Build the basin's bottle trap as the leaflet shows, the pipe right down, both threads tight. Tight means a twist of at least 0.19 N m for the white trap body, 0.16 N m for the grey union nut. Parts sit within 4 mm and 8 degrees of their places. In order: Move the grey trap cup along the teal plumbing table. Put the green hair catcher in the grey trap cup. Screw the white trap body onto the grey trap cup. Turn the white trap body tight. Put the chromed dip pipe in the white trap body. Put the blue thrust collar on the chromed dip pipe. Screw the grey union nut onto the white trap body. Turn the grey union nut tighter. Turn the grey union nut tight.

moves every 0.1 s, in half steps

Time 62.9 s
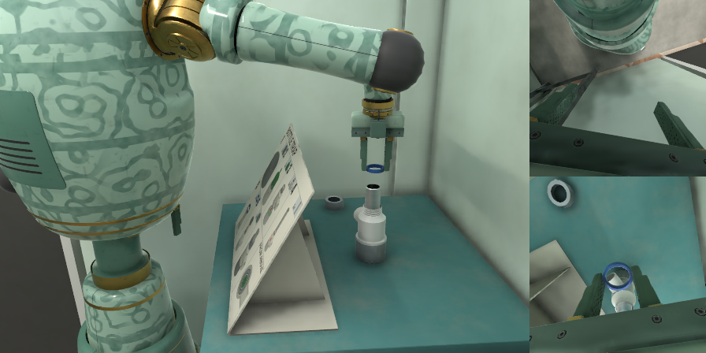C521 R560592490501600501599499483040e546521417 L423639513500600500413500550110e361581477

R474472406500466502500
R474480408500466502500
R479490423500466502500
R484498445500468502500
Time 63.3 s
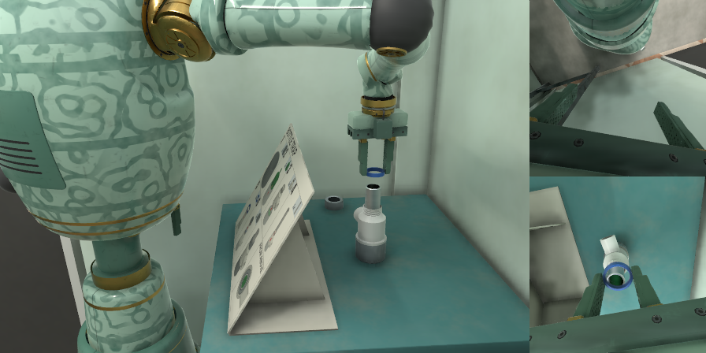C521 R554587468500600501599500513040e542506401 L423639513500600500413500550110e361581477

R492500472498480502500
R498500491
R500500498500500500500
R500500500
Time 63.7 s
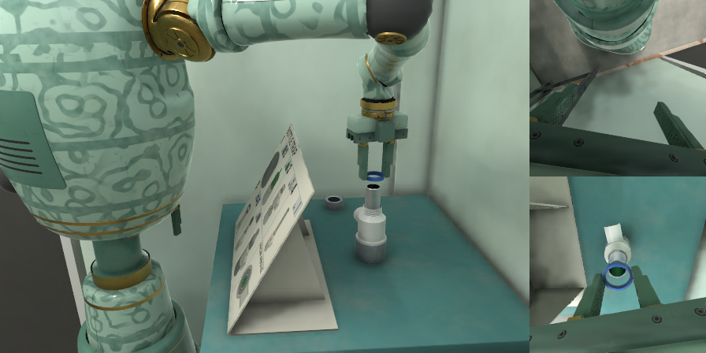C521 R554587464500600500598500521040e541503399 L423639513500600500413500550110e361581477

hold
R498502500
R498512500
R498520500
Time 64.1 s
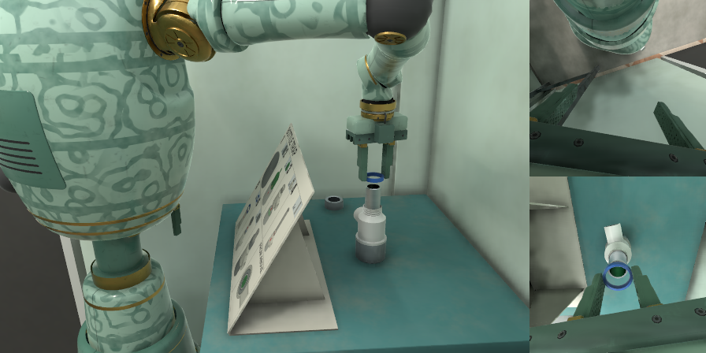C521 R553588464500600500598500521040e541503399 L423639513500600500413500550110e361581477

R500520500
R500516500
R498514500
R498516500
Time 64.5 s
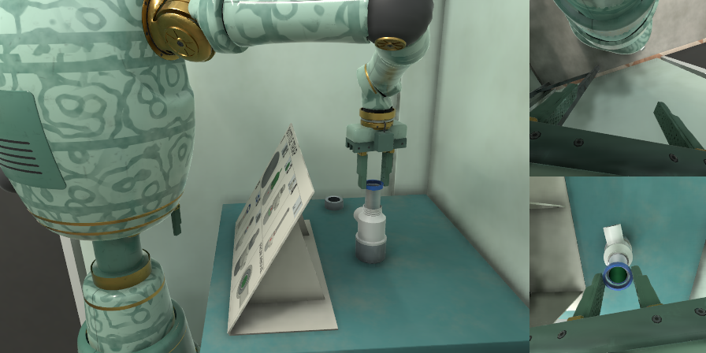C521 R553592464500600500598500521040e541505400 L423639513500600500413500550110e361581477

R500524500
R500534500
R500536500
R500534500
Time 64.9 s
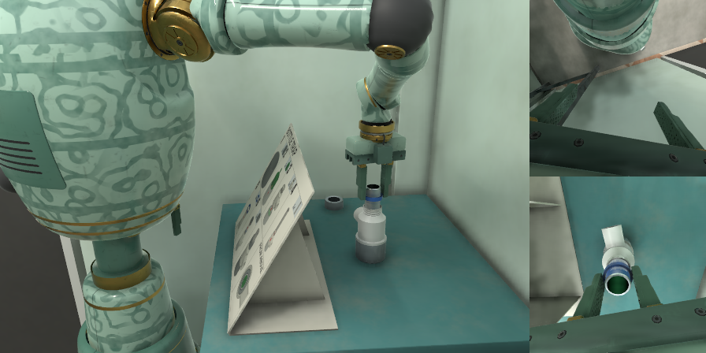C521 R553599464500600500598500521040e542508402 L423639513500600500413500550110e361581477

R500526500
R500516500
R500508500
hold
